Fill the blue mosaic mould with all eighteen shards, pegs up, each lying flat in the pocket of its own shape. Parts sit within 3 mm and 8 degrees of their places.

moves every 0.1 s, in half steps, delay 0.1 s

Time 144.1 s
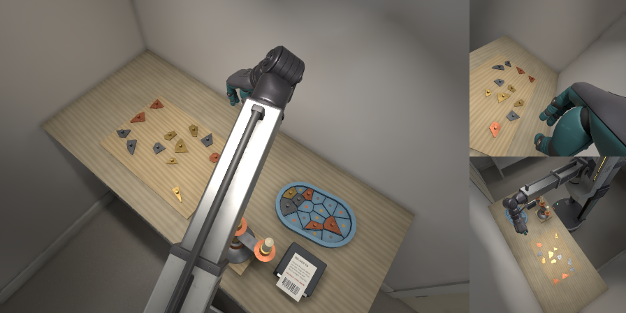C561 R502654382500600499432500574020t515530622i524565623m507566623r492531578l482532570e514611343

B489553500
B490551500
B491549500
B491546500
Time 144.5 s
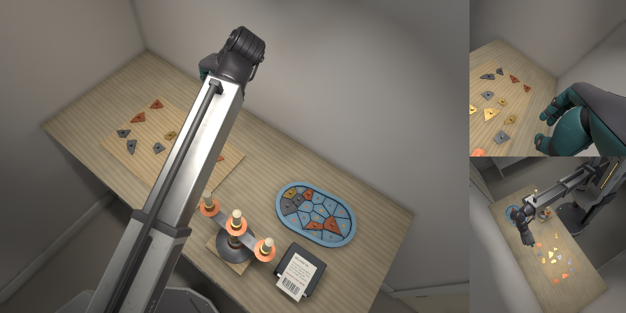C561 R485654396500600499432500574020t515530622i524565623m507566623r492531578l482532570e495610358

B492542500
B493537500
B494532500
B495526500
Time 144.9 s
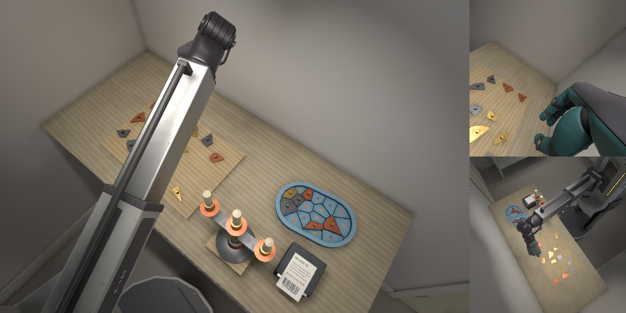C561 R468654410500600499432501574020t515530622i524565623m507566623r492531578l482532570e480610370

B496520500
B497513500
B499507500
hold
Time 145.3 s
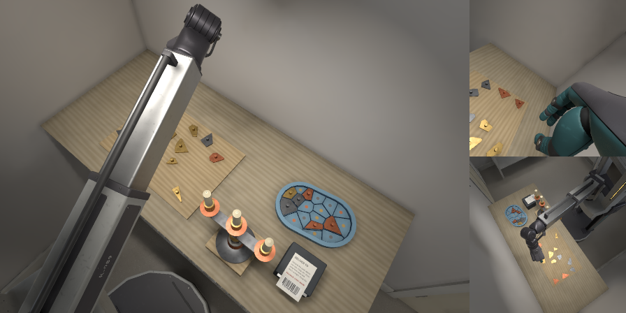C561 R461654415500600499432501574020t515530622i524565623m507566623r492531578l482532570e473610375

hold
hold
hold
R499514504500498500500
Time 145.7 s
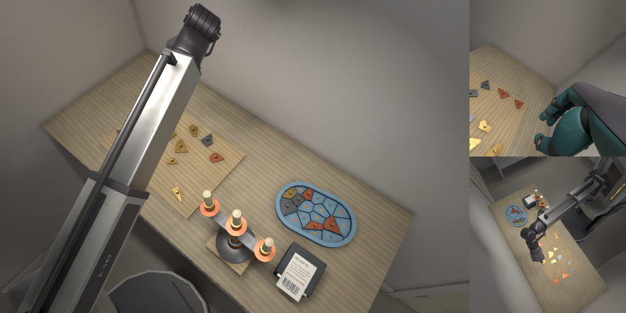C561 R461654416500600499432500574020t515530622i524565623m507566623r492531578l482532570e473610376

R497532508502496501500
R495558515502494501500
R488582521500492500500
R484594522500490500500
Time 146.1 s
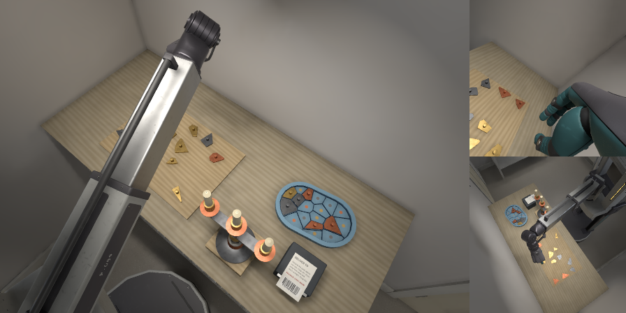C561 R460659417500600500431500572020t515530622i524565623m507566623r492531578l482532570e472617378

R482600521500488500500
R481600517500488500500
R478602514502488501500
R476602508502486501500
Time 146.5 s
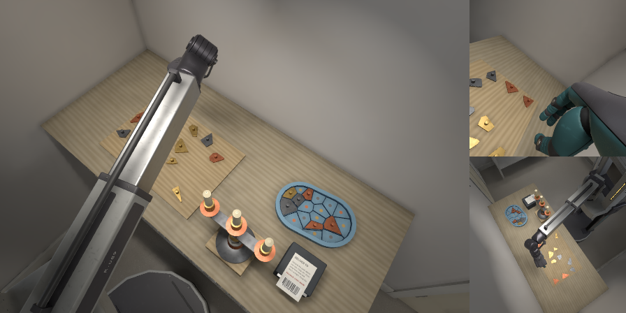C561 R455683422500600500424500566020t515530622i524565623m507566623r492531578l482532570e470636384

R475600506501486498500
R469598498500480500500
R463590489500474500500
R464570483500470500500
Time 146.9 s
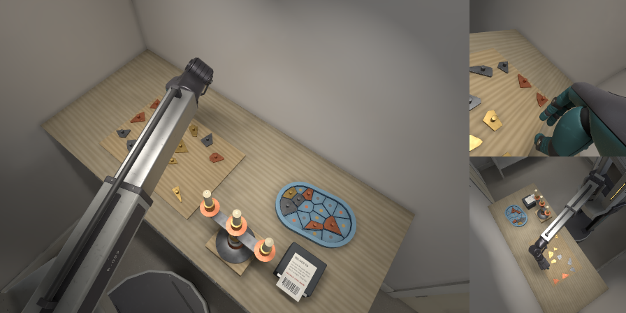C561 R448706424500600500417500555020t515530622i524565623m507566623r492531578l482532570e465656388

R467548478500466500500
R473528474500464500500
R476518471500462500500
R480510472500462500500
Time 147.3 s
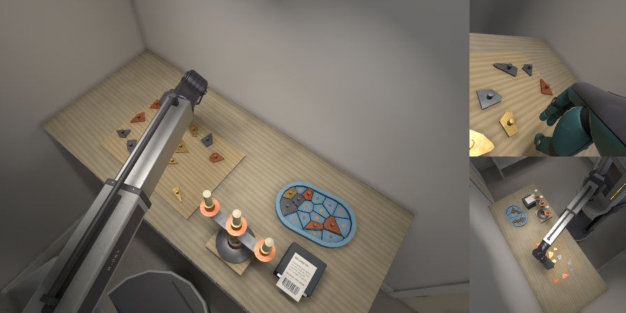C561 R441718419500600500405500533020t515530622i524565623m507566623r492531578l482532570e461666389

R485508471498464499500
R488516473497466501500
R490526475499470502500
R495530485500482500500
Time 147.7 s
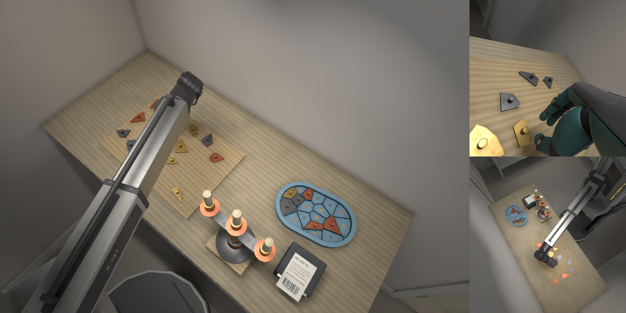C561 R437721413500600500400500505020t515530622i524565623m507566623r492531578l482532570e458669391

R498530493498492499500
R503520499
R503508499
hold
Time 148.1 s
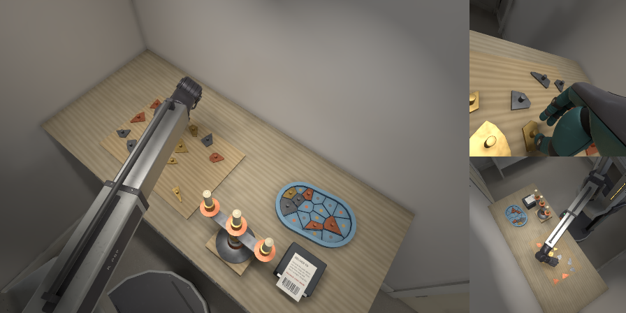C561 R436727411500600500400500496020t515530622i524565623m507566623r492531578l482532570e456674392

hold
hold
R500508500
R497520501
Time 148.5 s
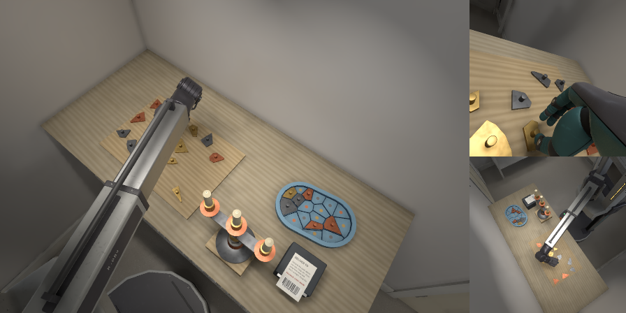C561 R436728411500600500400500496020t515530622i524565623m507566623r492531578l482532570e456674391

R497528501
R498532499
R500526500
R503518499502500501500
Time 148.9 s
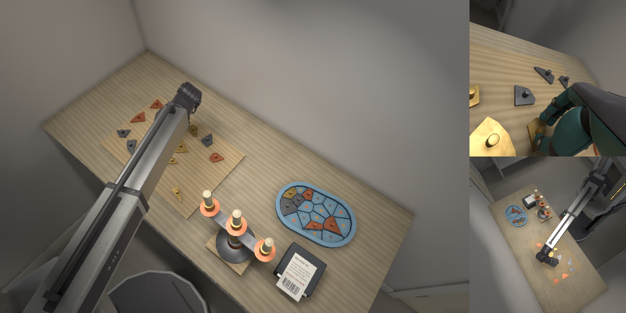C561 R435734411500600500400500496020t515530622i524565623m507566623r492531578l482532570e456680392

R503510499
hold
hold
Rt500503500i500499500m500497500
Rt500506500i500496500m500494500
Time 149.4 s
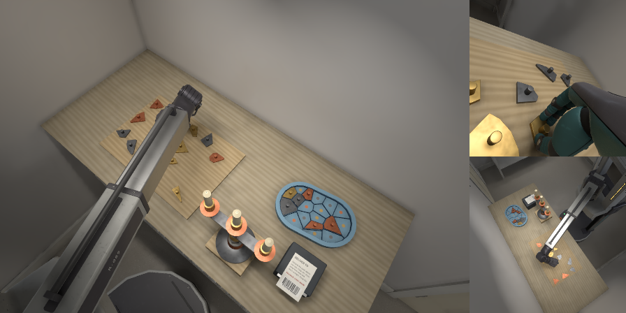C561 R435736411500600500400500496020t515530622i524565623m507566623r492531578l482532570e456682392

Ri500495500
Rt500505500m499494500
Rt500505499i500496499m499494499
Rt500500499i500496499m500494499
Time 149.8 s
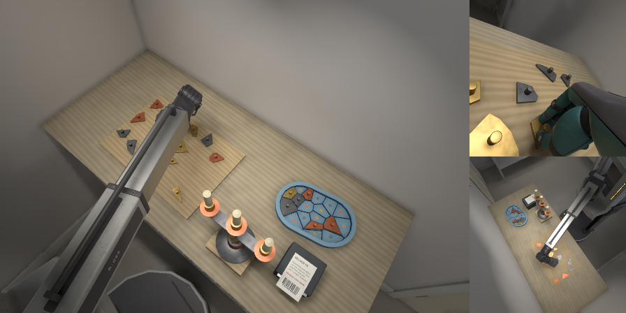C561 R435736411500600500400500496009t515536623i524560622m506559624r492531578l482532570e456682392

Ri500496499m500499499
Ri500501500
hold
hold
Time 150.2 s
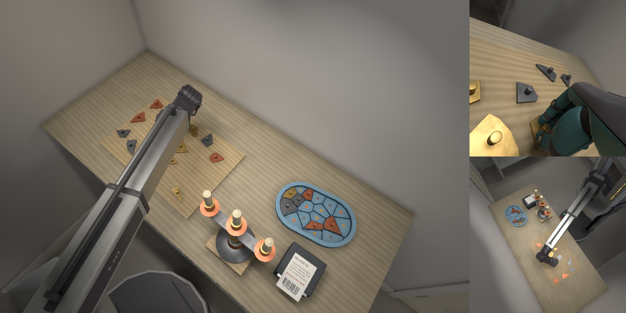C561 R435736411500600500400500496008t516534622i524556621m506558623r492531578l482532570e456682392

Rt499500500
Ri500503501
Rt500504499i500504501m500498499r500500498l500500499
Rr500499497l501500498
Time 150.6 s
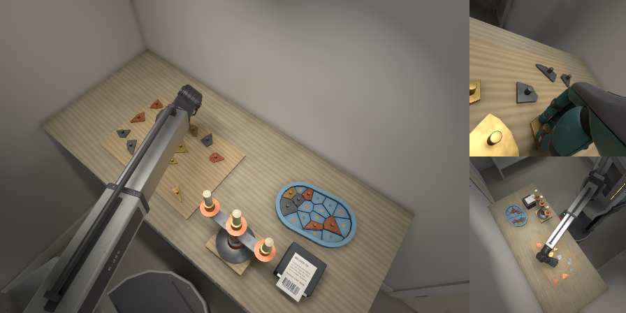C561 R435736411500600500400500496010t515534622i524560622m506558623r492531578l482532570e456682392

Ri500501500r500499496l501499497
Ri500499500m500497499r500499496l501499497
Rr500499496
hold
Rr500500497l500500499
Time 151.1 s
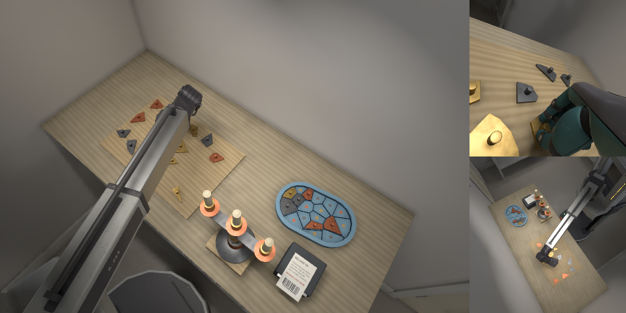C561 R435736411500600500400500496009t516536622i524562623m506558623r492530575l483531566e456682392

R503496499
R503484499
R502470501
R507448505500506500500
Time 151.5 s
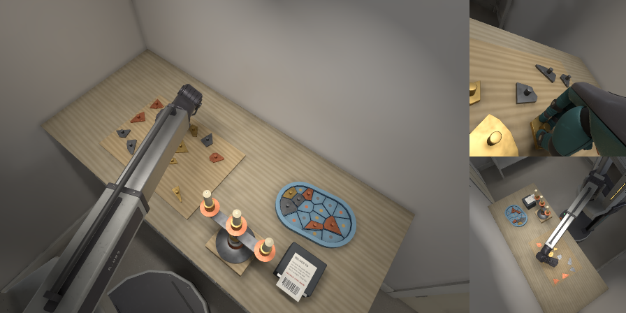C561 R435735411500600500400500496009t516536622i524562623m506558623r492530572l482531565e456681392

R513434507500516500500
R521450512499526502500
R528474516499532502500
R534484518500534500500
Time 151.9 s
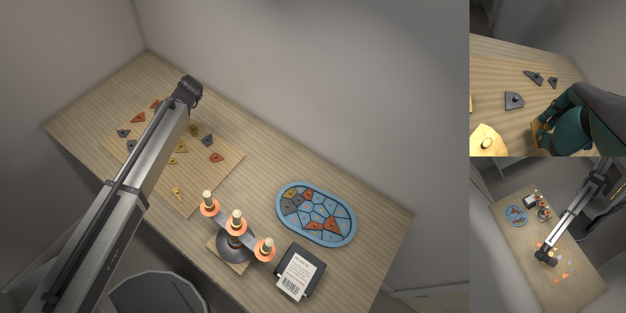C561 R437723413500600500400500508009t516536622i524562623m506558623r492530572l482531565e458671390

R536482517500534500500
R538480513500536500500
R542476513500536500500
R549468511502536501500
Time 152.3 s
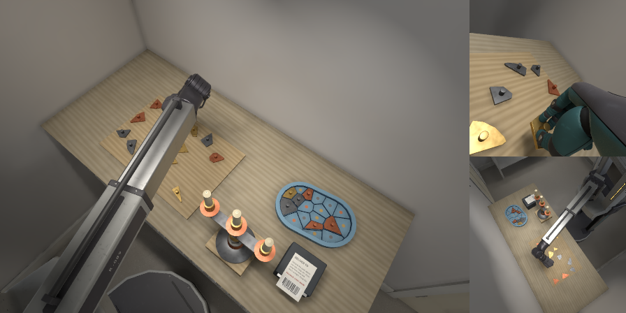C561 R444720417500600499406500534009t516536622i524562623m506558623r492530572l482531565e464668387

R554458509503534499500
R560442498501532498500
R560426492500530500500
R558416485500524500500
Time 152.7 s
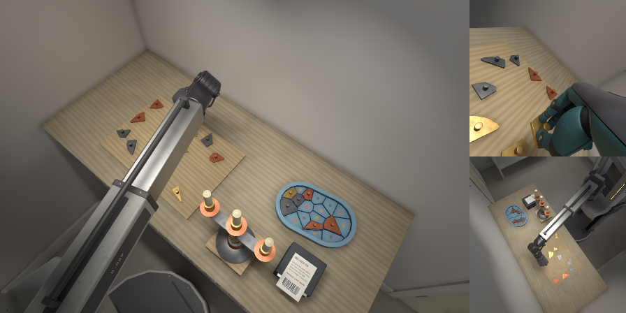C561 R456710418500600500418500557009t516536622i524561623m506558623r492530572l482531565e472659382

R554412479500520500500
R549414475500518500500
R549412470500516500500
R548414466500514500500t499503499m500497499
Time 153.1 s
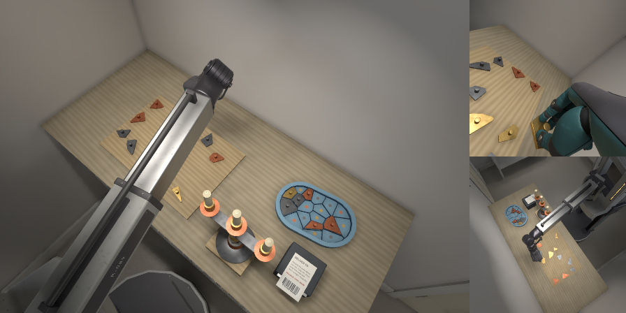C561 R468691414500600500429500570009t516536622i524561623m506558623r492530572l482531565e480643375

R547416463500514500500
R549418458500514500500
R552422455500516500500
R557430448500516500500
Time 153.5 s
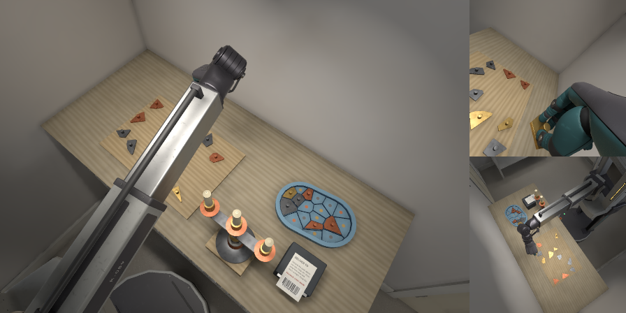C561 R478672406500600500437500578009t515536622i524561623m507558623r492530572l482531565e487627366

R560440443500516500500
R569460437498518499500
R575478433498518499500
R574492435500516500500
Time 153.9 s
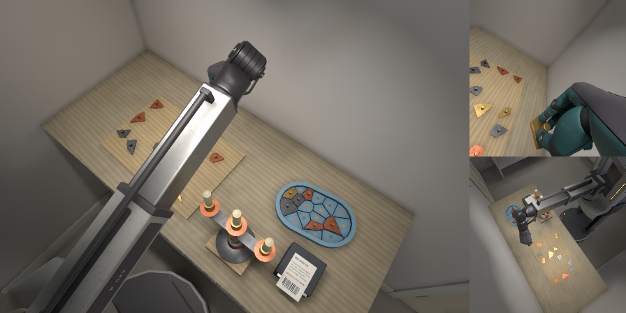C561 R492659394500600500449500586009t515536622i524561623m507558623r492530572l482531565e496616353

R568498439500516500500
R551500452500512500500
R531500471498506499500
R515500486
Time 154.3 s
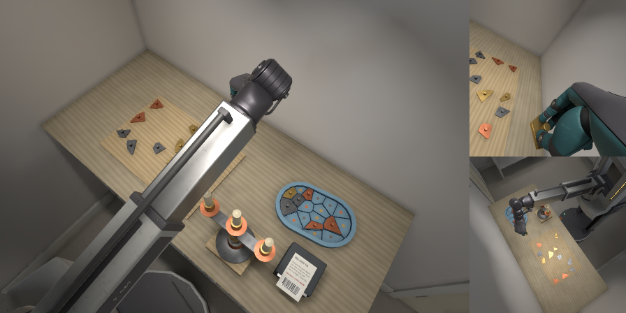C561 R506658382500600501459499591009t515536622i524561623m507558623r492530572l482531565e505615340

hold
hold
hold
B501497500
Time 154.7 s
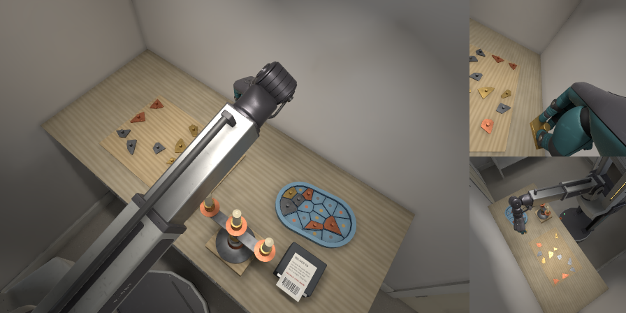C561 R507658380500600500459500591009t515536622i524561623m507558623r492530572l482531565e506615339

B502488500
B505476500
B508464500
R508500496 B510454500
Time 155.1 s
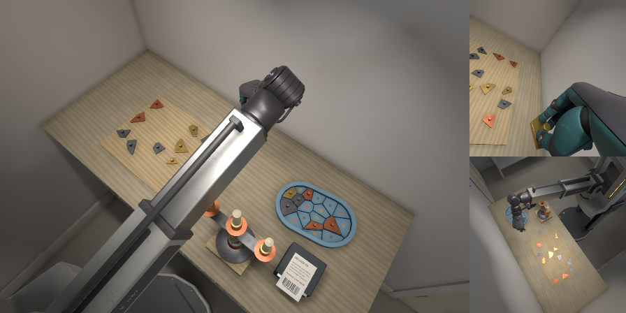C561 R513658375500600499459501591009t515536622i524561623m507558623r492530572l482531565e511615335

B511446500
B512442500
B513441500
B513442500
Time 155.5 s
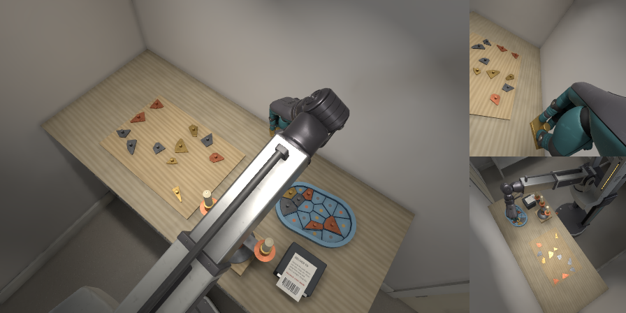C561 R533658360500600500459500591009t515536622i524561623m507558623r492530572l482531565e529615320

B511445500
B509453500
B508463500
B506475500
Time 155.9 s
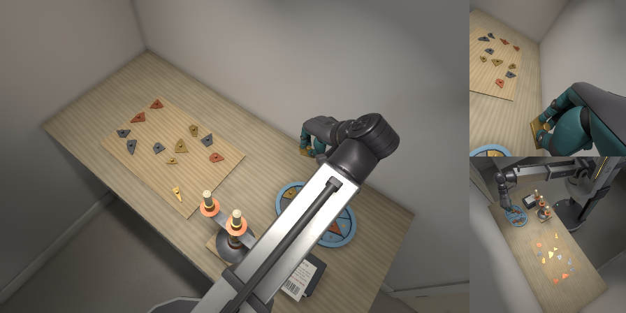C561 R552658346500600500459500591009t515536622i524561623m507558623r492530572l482531565e548615306

B503487500
hold
hold
hold
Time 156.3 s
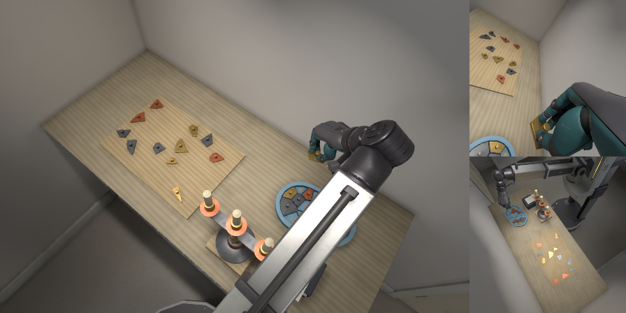C561 R555658343500600500459500591009t515536622i524561623m507558623r492530572l482531565e554615302

hold
R513500488500502500500
R524500474502506501500
R540502453502512501500
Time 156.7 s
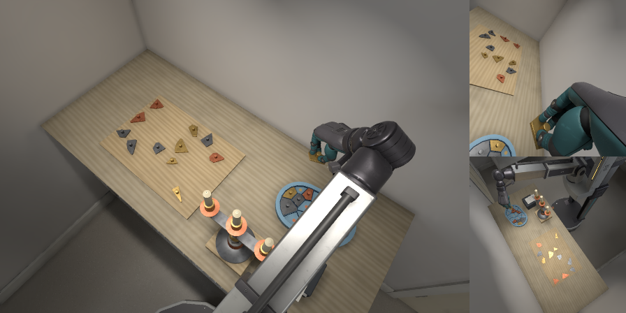C561 R557658341500600500461500592009t515536622i524561623m507558623r492530572l482531565e555615301

R553508440500514500500
R552538448500510500500
R544572467
R534592482
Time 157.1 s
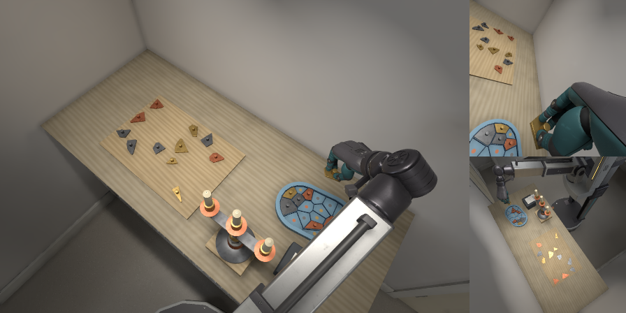C561 R566662332500600501468499595009t515536622i524561623m507558623r492530572l482531565e561619290

R529598489498498499500
R522602491
R519602490500496500500
R515602488
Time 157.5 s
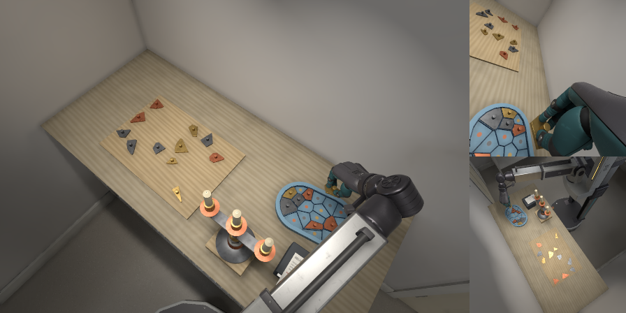C561 R572687328500600500467500594009t515536622i524561623m507558623r492530572l482531565e566637288

R512600489500496500500
R507602487501494498500t499502500m500496499
R503602484501494498500
R503596486
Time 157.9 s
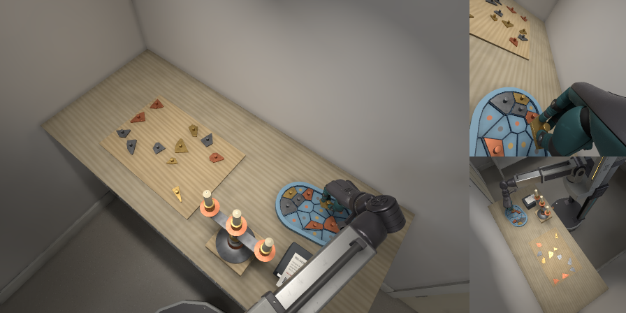C561 R574707326500600500464500593009t515536622i524561623m507558623r492530572l482531565e569657286

R501586490500498500500
R501564492t500504499
R501538496
R501518498
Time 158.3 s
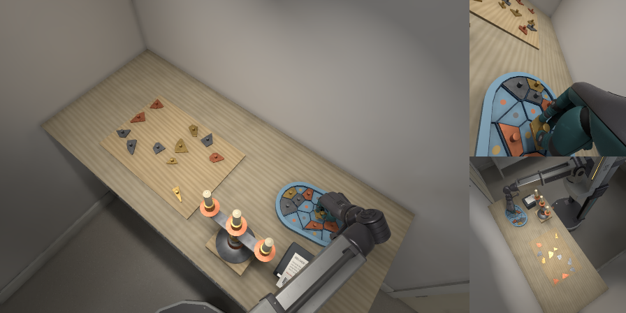C561 R575725324499600500462499592009t515535622i524561623m507557623r492530572l482531565e570673284

R501508498
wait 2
R502498501
hold
R500500500
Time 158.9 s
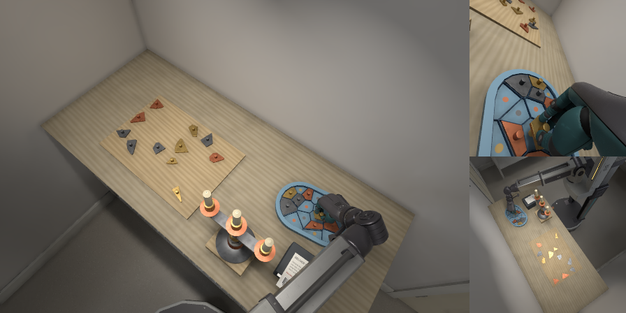C561 R575728324500600500462500592009t515536622i524561623m507558623r492530572l482531565e569675284

R499504502
R499508502
R497510501500502500500
R497510501
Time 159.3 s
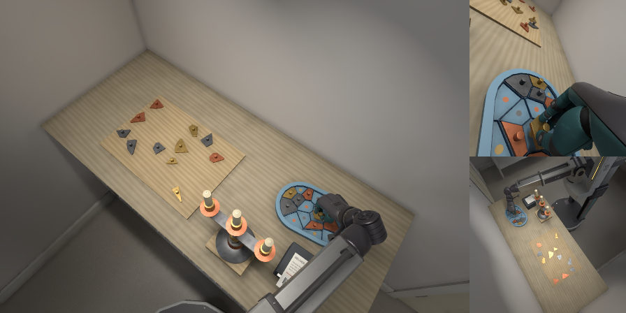C561 R574729324500600500462500592009t515536622i524561623m507558623r492530572l482531565e569676284

R499510502
R502510501
R501512498
R501512498
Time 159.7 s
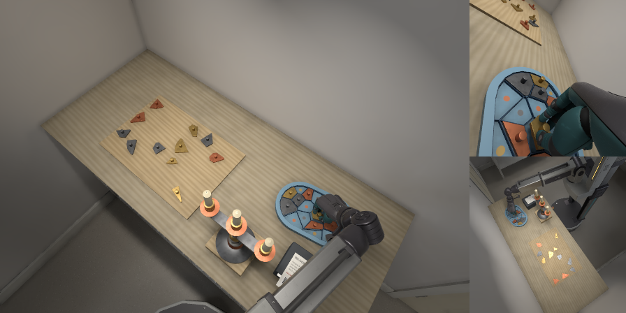C561 R574732324500600500463500593009t515536622i524561623m507558623r492530572l482531565e569678285

R502510501
R502510501
R503510499
R503510499
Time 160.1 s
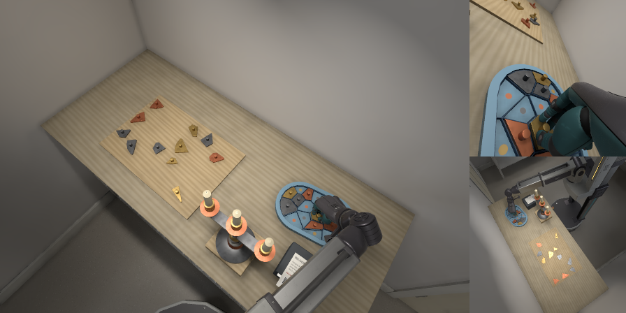C561 R574734324500600500463500593009t515536622i524561623m507558623r492530572l482531565e569680285

hold
hold
Rt501503499
Rt500501499m500499499
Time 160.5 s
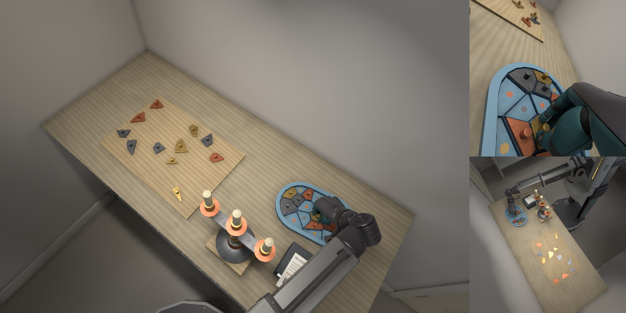C561 R574735324500600500463500593009t515536622i524561623m507558623r492530572l482531565e569681284

Rt499500500m500501500r500500501
Rt499499500i500501500r500500501
Rm500501500r500500499
Rt500499500i500502500m500501500r500500499
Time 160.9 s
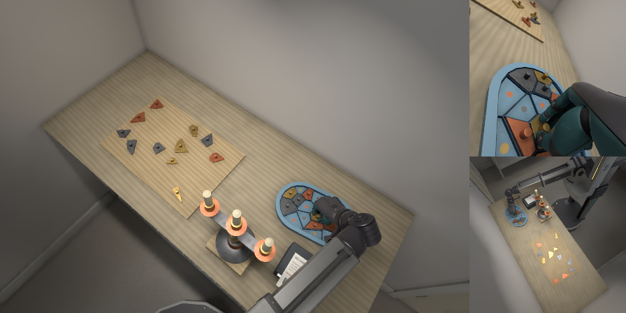C561 R574735324500600500463500593010t515535622i524562623m507559623r492530573l482531565e569681284

Rt500498500i500503500m500502500
R500500500t500495500i500505500m500505500r500500501l500500501
Rt500496500i500503500m500506500r500501503l500501502
Ri500501500r499501503l500500504
Ri500499500r499501503l500501504
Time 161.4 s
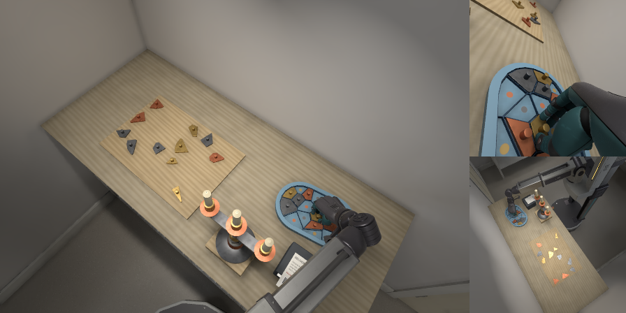C561 R574735324500600500463500593019t515531622i524566623m507563623r492530574l482531565e569681284

Rr499501503l500501503
Rl500501502
R503488499r500500501l500501502
R502474501
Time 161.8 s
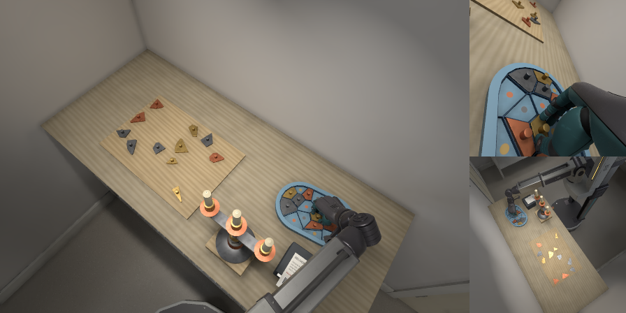C561 R574735324500600500463500593020t515530622i524565623m507566623r491532578l482532569e569681284

R502448501
R501420503498502499500
R502402505498504499500
R504396508500504500500
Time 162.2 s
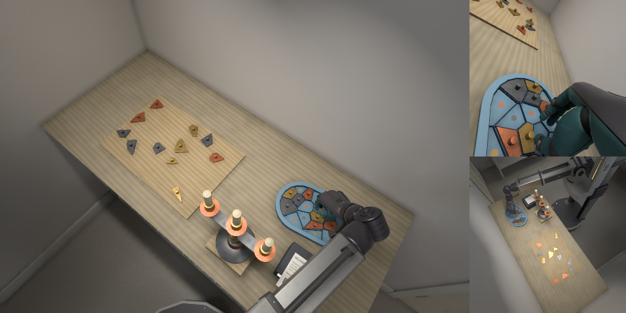C561 R574721325500600500464501593020t515530622i524565623m507566623r491531578l482532570e568671285

R504394508502504501500
R502392507499506502500
R496392505499506502500
R492394504500506500500
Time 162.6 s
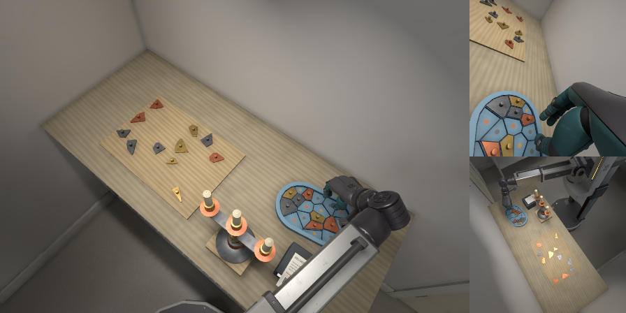C561 R574700326500600500467500594020t515530622i524565623m507566623r491531578l482532570e568651286

R487394506500506500500
R483396511501506503500
R476406526501508503500
R465418545500510500500
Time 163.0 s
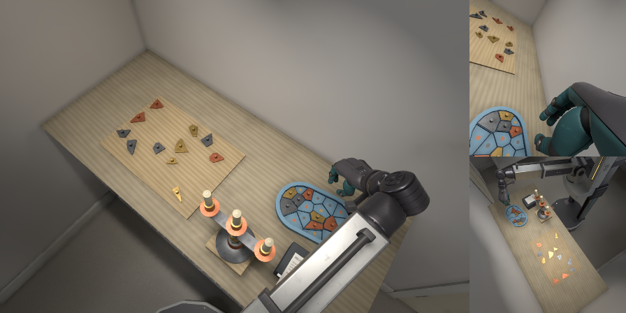C561 R571674328500600500472500596020t515530622i524565623m507566623r491531578l482532570e564631286

R456440565500510500500
R449464579500512500500
R446480587500512500500
R443490588502512501500
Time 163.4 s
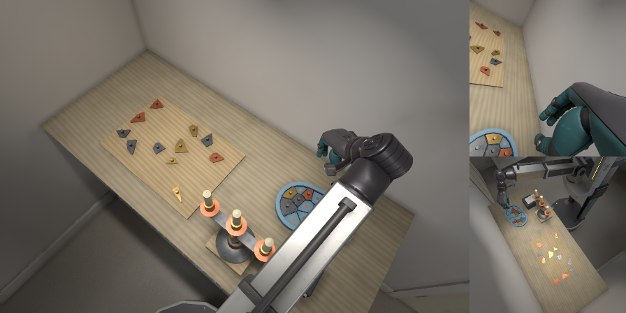C561 R560662344501600499480501598020t515530622i524565623m507566623r491531578l482532570e554619298

R442496588502512501500
R438500586502510501500
R435502583502510501500
R430502579502510501500
